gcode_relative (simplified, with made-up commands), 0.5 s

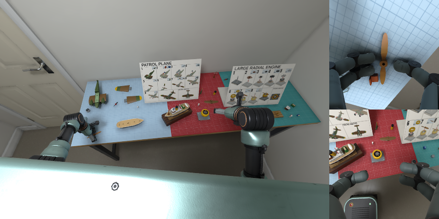R 459 -264 318, 60 -5 -80, 1 -100 8, 48, tips 0 -34 129, 12 32 130, -12 31 131. L 387 503 2, 0 0 -100, -83 -55 0, 29, tips 0 24 130, 12 -22 130, -12 -22 130. Base. Camera 120 6 863, 50 4 -86, 8 -100 0

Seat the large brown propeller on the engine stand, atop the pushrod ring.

T1 G91 G1 X-0.2 Y-0.4 Z0.0 A0.0 B0.0 C0.0 S48.0
T2 G91 G1 X-0.1 Y0.5 Z-3.4 A0.0 B0.0 C0.0 S28.9
T2 M100 (index) 0.0 -1.1 0.5
